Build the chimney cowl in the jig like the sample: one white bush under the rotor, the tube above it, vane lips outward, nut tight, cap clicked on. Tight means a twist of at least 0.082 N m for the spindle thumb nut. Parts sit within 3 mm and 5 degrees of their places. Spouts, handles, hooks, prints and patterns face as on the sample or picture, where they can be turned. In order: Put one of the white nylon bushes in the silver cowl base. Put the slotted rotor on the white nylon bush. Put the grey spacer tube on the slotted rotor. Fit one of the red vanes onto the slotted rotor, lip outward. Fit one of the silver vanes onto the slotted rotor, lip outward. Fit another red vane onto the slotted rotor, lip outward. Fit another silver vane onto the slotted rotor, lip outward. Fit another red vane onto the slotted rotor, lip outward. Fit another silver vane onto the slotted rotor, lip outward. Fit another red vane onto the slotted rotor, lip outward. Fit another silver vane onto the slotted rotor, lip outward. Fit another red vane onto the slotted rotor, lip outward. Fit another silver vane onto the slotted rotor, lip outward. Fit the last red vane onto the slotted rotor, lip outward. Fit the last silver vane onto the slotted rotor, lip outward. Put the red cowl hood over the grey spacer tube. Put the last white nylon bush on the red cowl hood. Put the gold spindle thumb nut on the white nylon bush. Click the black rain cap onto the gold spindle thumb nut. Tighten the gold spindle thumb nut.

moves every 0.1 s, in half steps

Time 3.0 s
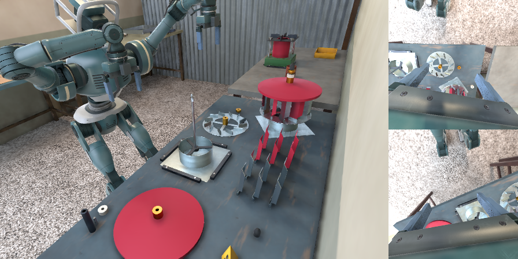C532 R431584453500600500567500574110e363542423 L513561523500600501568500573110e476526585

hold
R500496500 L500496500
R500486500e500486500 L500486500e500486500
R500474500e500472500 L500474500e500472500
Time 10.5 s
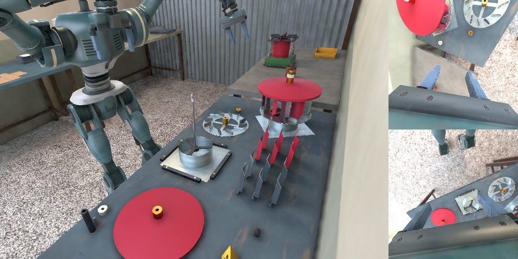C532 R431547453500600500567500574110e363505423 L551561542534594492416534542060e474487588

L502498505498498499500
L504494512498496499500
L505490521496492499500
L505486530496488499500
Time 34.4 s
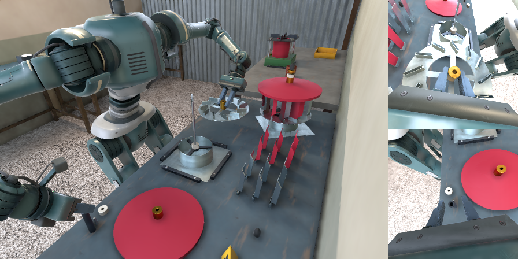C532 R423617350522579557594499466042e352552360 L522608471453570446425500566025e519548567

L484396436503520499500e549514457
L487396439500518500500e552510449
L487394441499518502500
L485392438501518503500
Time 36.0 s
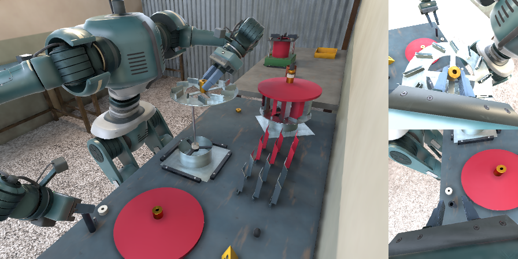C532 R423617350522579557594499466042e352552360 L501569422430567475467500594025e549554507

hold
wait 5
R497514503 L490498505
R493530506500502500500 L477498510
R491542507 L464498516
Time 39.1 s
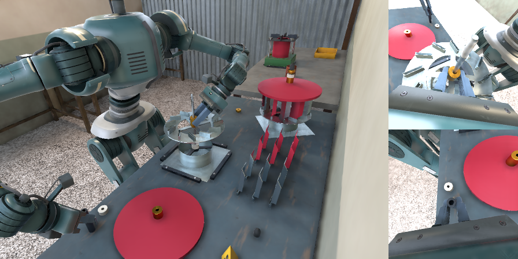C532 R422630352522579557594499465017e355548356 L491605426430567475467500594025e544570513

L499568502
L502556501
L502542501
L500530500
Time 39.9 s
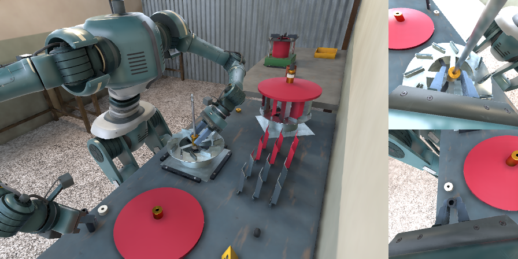C532 R422630352522579557594499465017e355548356 L491622426430567475467500594040e540578514

hold
hold
hold
R500486500 L509492504
R502470501 L520482508502500501500
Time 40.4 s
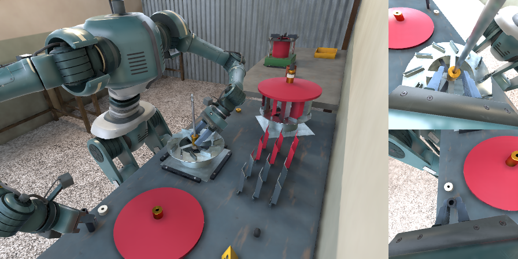C532 R422629352522579557594499465017e355548357 L492621426430567475467500594043e541577514

R510450506 L537468510509492499500
R523434518500498500500 L551460511522482500485
R547432538500496500500 L554466506539466500500
R570436557500496500500e512502485 L549478500554452500500
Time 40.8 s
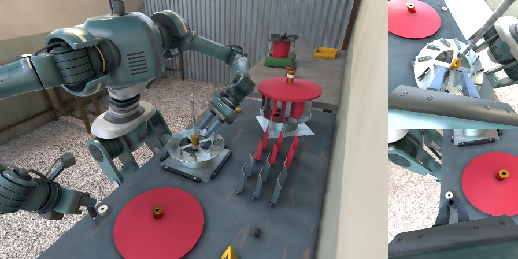C532 R427616356521579557594499466017e353547359 L502614428433571477454485588033e543571516

R582438566500494500500e527506470 L543488495560442500500
R585438568501494498500 L540492492561438498500
R585436568503494499500 L538494491560434495500
R585432568503496499500 L536494490556434494500
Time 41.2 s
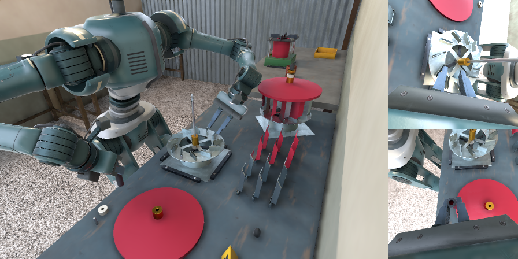C532 R445602371518579558596500471017e361546350 L511612427444581483422455544028e547563511

R586430566501496498500 L537494493554432493500
R582432564501494498500 L537492493550430492500e510460474
R581432568503494499500 L537494493547428490500e508460473
R580430570503496499500 L538492491545426490500
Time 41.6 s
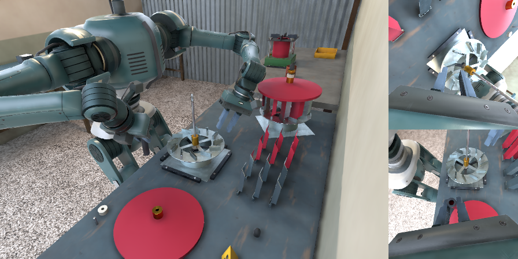C532 R463587386516579559597500475017e381542336 L519611425456589490413455481028e549554505

R577430573503496499500 L538492491543424489500
R576432575503496499500e623444475 L537492493542424486500
R576432575501496498500e625436489 L537494493538424485500
R575432577501496498500 L537492493535422482500
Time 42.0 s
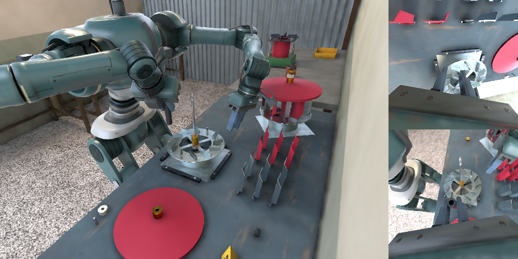C532 R479572403513579560598500479017e408530330 L527609423469595498438478425028e549548499

R567440571503496499500 L537492493531422480500
R556448560501496498500 L537492493530420479500
R540462541501498498500 L538490491526420478500
R525478525 L538490491522420476500
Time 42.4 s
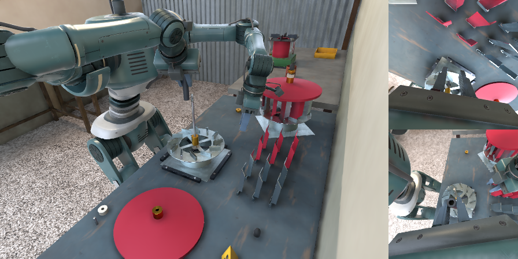C532 R491562416511579560598500482017e428521333 L536607421484598506491504400028e549541493

R511490511 L537492493518420475500
L537490493517418472500
L537494493515418472500
L538498491511420472500e491480469
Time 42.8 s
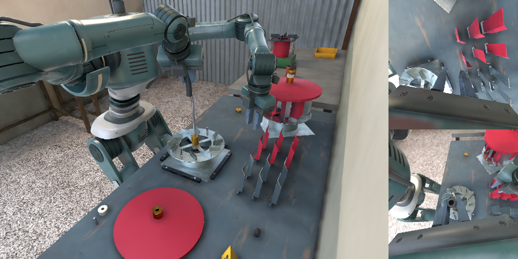C532 R492560417512578561598499481017e430520333 L544606420498599513552512416028e547537486

L534512494506428472500e491484473
L530522495504436474500e492496476
L517528496502462484500e496512483
L505528498501484492500
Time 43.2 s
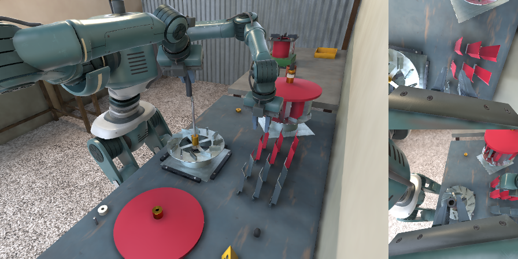C532 R492560417512578561598499481017e430520333 L550610418508598519585503447028e546536481

L500518500
hold
R500498500
hold
R501498503 L500502500
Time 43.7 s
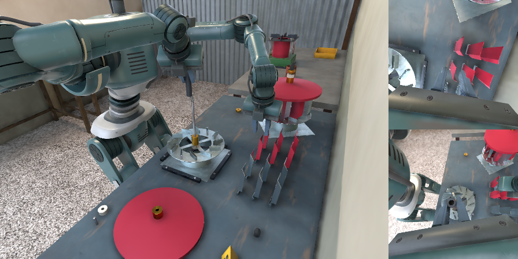C532 R492560417512578561598499481017e430520333 L550612418509598519586502449028e546537480

R502500511 L500510500
R503500525501498498500 L499520502
R506500541 L497530501
R506500550 L497536501
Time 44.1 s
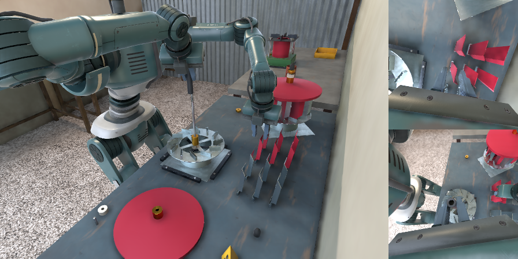C532 R493560424512578561598499482017e434518335 L550617418509598519586502449028e546539480

R504504540 L500530500
R501508524e517488511 L500522500500502500472
R501510509 L498512499
R499512502
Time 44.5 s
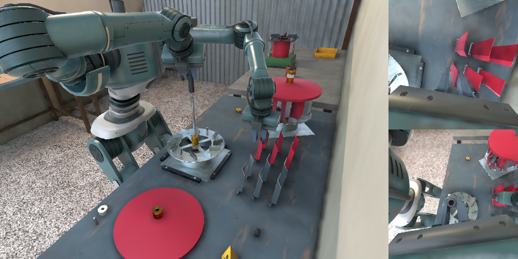C532 R494562429512578561598499482017e439516337 L550621419509598519585502448014e545542479

R500514500
R500512500 L500500500
R500508500
R500502500502500501500
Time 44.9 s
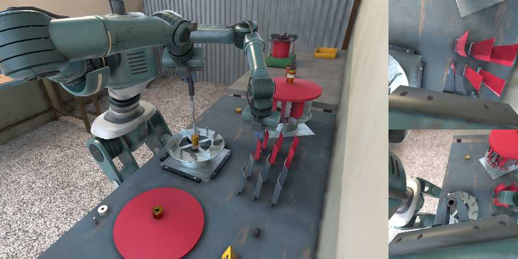C532 R494565429512578561598499482017e439517337 L550621419509598519585502448000e545542479

hold
hold
R500510500
R499526502
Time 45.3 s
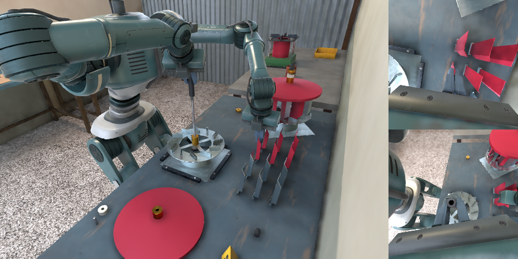C532 R494566429512578562598499482017e439517337 L550621419509598519585502448000e545542479

R499546502
R497564501
R497574501e513524499
R499608502
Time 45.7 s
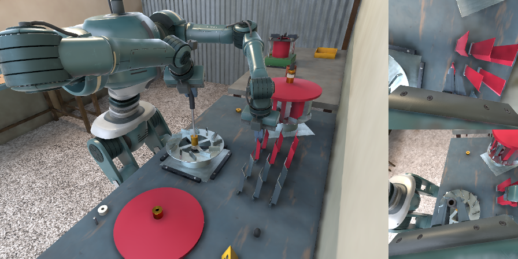C532 R494580428512578562598499482017e441522336 L549621419510598519585502448000e545542479

R500592504
R497578501
R499568502
R499558502
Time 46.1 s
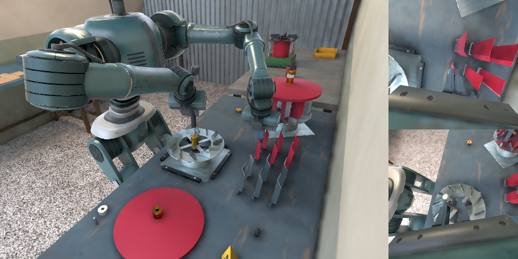C532 R494596429512578561598499482017e446529336 L550621419509598519585502448000e545542479

R499544502
R497532501e509510504
R497522501
R499518502500500500519
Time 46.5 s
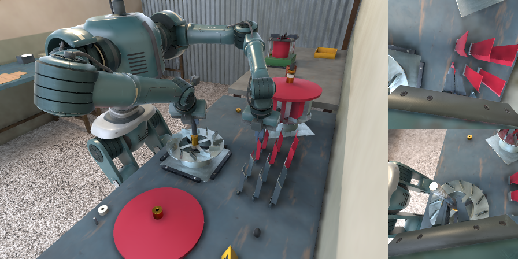C532 R494603429512578562598499482017e448532337 L550621419509598519585502448000e545542479

R499510502
hold
R500500500
hold
hold
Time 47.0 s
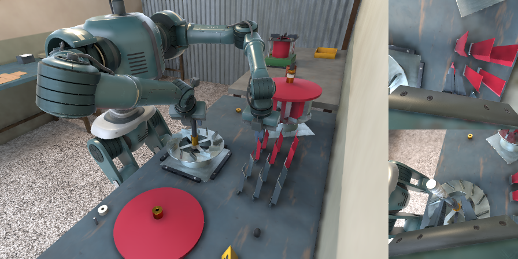C532 R494604429512578562598499482036e448533337 L550621419509598519585502448000e545542479

R498490493 L500488500
R498480482 L500472500499502502500
R498466467497500501500 L494454504499516504500
R504462452495502502492 L489444513499536508500
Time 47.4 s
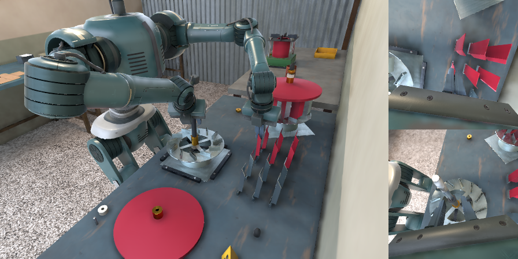C532 R494600425512578561598499482036e443532335 L549616419509598518583503444000e546539481

R525484441487508506500 L479454522499562514500
R550512432480514512500 L471472530497582518500
R566530418478518513500e523486511 L468482533495594517500
R570534409479518511500 L468486533493598517500
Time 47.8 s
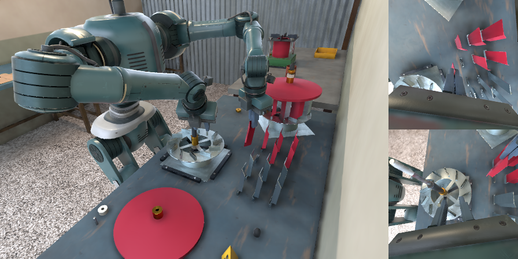C532 R503600410512586550596503473028e443529335 L544608425506599511538508408000e548535492

R568532404479516509500 L466486532492596514500e506490552
R569528405479516509500 L466486532491596512500
R573514417476518508500 L466486532492596510500
R576504433474520507500 L466486532491596507500
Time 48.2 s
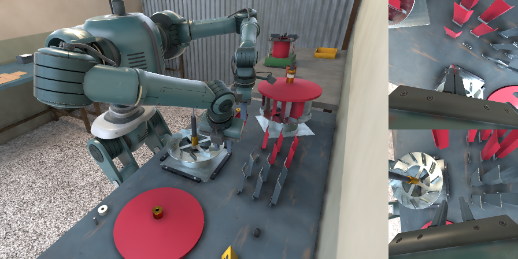C532 R519606390510593534591504460028e450529339 L536605432502600502465502406000e549534504

R565510455476518506500e556482537 L467486534490596505500
R549524474481514503500 L468486533488598504500
R528528488489508502500 L466484532487598501500
R508528497 L466486532486596499500e492500553
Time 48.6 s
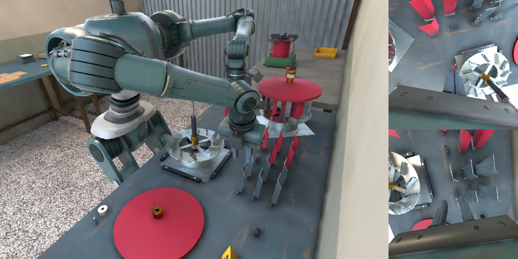C532 R529610383509597520587502450028e460528345 L529601439497600492411494454000e549535516

R500516500498500499500 L464484531484598496500e490500552
R500506500 L465484529483598493500e489498551
L461488517484592492500
L457490500486580492500
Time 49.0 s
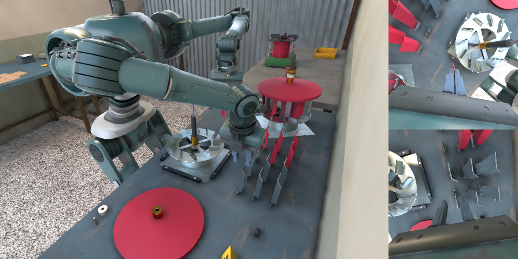C532 R530612383510598519587501450028e460529345 L521598445493598483403498524000e547535526

L453496471490556494500
L455504450495528496500
L468506451498510499500
L483504467
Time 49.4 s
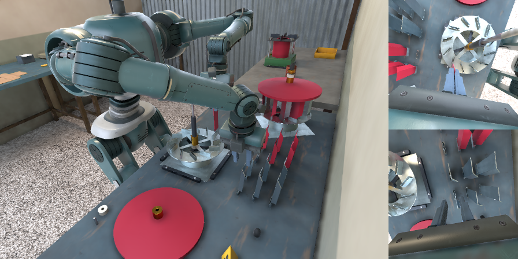C532 R530612383510598519587501450028e460529345 L512598437491598480413502550000e549535515

R499500502 L491502486
L497500497500500500500
hold
hold
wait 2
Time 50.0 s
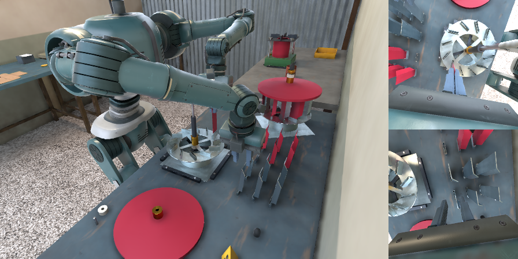C532 R529612383510598519587501450028e460529345 L511598435491598480413502550000e549536513

hold
R500508500 L499504497
R500518500500502500500 L499510497
R500528500 L498514499
R500532500 L500514500499500502500
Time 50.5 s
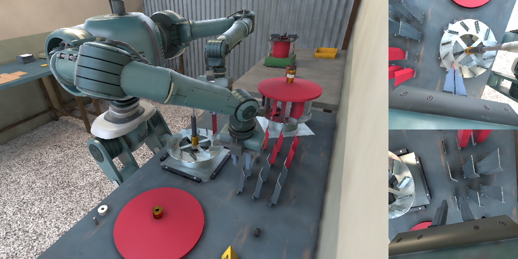C532 R529615383510598519586501449028e461530345 L510600435491598480413502550000e549537512

R500528500 L500512500
R500520500 L502510501
R500510500 L500506500
R500504500
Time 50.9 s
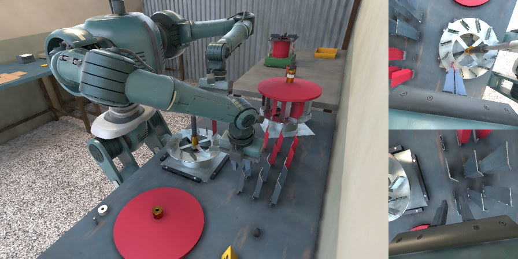C532 R529620383510598519586501449028e462533346 L511602435491598480413502550000e549538512

hold
R500500500500500500472
hold
hold
hold
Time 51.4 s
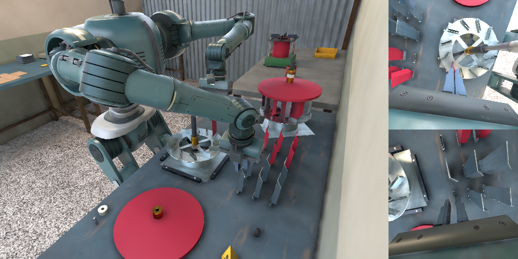C532 R529620383510598519586501449009e462533346 L510602435491598480413502550000e549538512

hold
hold
hold
hold
R500498500 L501506496498506499500
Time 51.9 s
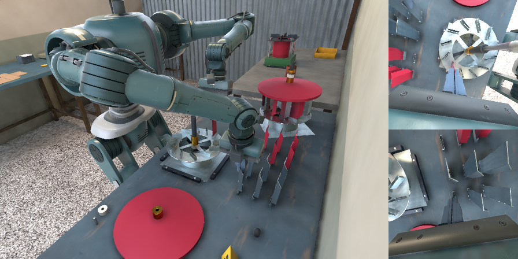C532 R529620383510598519586501449000e462533346 L510602435491598480413502550000e549538512

R500494500 L503510493499514497500
R500488500 L504508484499528497500e501498486
R500482500 L506504474497540497500e502496479
R500474500 L505500470497546497500e501500470
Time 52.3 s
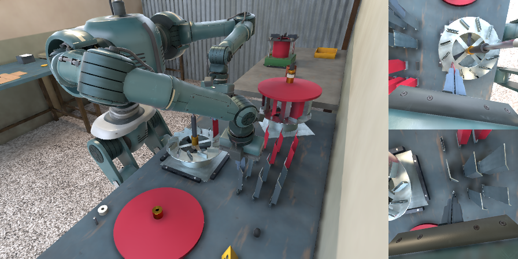C532 R529618383510598519586501449000e461532345 L511604431488597481425504566000e549538509

R500466500500498500500 L503498471497548497500e502502473
R495466502500492500500 L502500479498536499500e501502481
R487468506498484499500 L501500487498522499513
R477468510497472501500 L500500494
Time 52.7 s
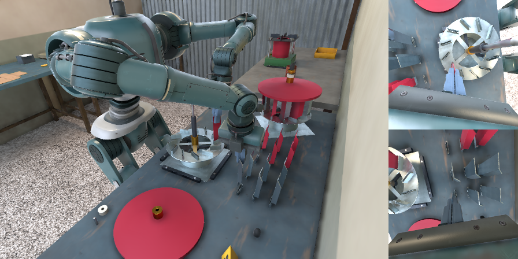C532 R528611383509598519589501455000e459529345 L512604426484597483446506584001e550539505

R470472512496462500500e491478496
R466478515496458500500 L500500500500500500500
R464482516497456501500 L500498500
R464480516499456502500 L499488502
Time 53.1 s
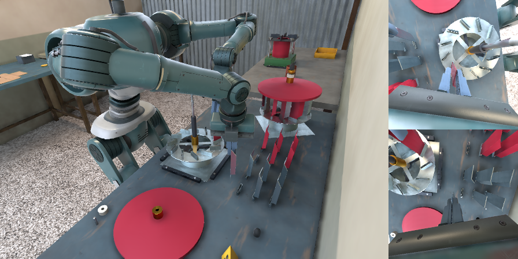C532 R521605387503598518599500485000e457525343 L512604426485597483447507584013e550538504

R462480515499456502500 L501470503
R461480517499454502500 L507452509
R464480516499456502500 L519442516500496500500
R464480516501456503500 L542460525506480502500
